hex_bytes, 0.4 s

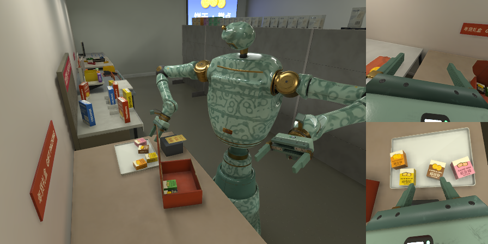R -187 641 1186, -50 81 -30, -51 0 86, 64. L 270 387 552, -74 22 -64, -60 21 77, 110. Base. Camera 742, -1 42 91, 100 1 0

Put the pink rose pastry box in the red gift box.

813C649478AB79D727537800800800800800800000800800800
